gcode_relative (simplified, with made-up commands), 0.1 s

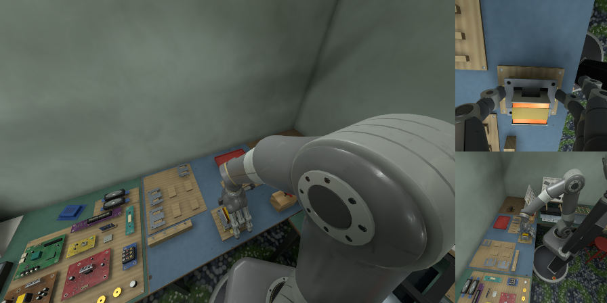R 341 211 56, -2 -2 -100, -80 -60 3, 89, tips 0 -58 176, 30 95 177, 0 54 178, -30 95 177. Base. Camera 22 174 734, 72 14 -68, 20 -98 0

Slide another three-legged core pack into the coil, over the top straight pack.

G91 G1 X-1.8 Y3.0 Z-1.2 A0.0 B0.0 C0.0 S74.5
